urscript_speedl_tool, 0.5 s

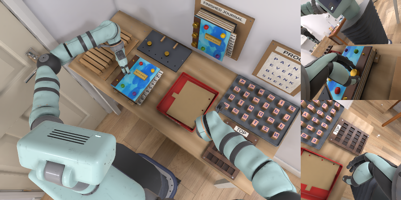R 74 867 228, -38 71 59, 39 71 -59, 20, tips 13 23 104, 20 56 105, 5 56 105. L -243 967 545, -1 100 0, -43 0 90, 24, tips 15 -21 104, 20 -57 105, 5 -59 105. Base. Camera 1029, -12 92 36, 99 12 0

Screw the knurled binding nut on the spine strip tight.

speedl(in_tool([-0.001, -0.001, 0.000, 0.00, 0.00, 0.00]), a=5) # right
rq_move(191) # right
set_thumb([0.000, 0.000, 0.000]) # right
set_index([0.000, 0.000, 0.000]) # right
set_middle([0.000, 0.000, 0.000]) # right
speedl(in_tool([0.001, 0.002, 0.002, -0.01, 0.00, -1.94]), a=5) # left
rq_move(178) # left
set_thumb([0.000, 0.000, 0.000]) # left
set_index([0.000, 0.000, 0.000]) # left
set_middle([0.000, 0.000, 0.000]) # left
set_base([0.000, 0.000, 0.000])
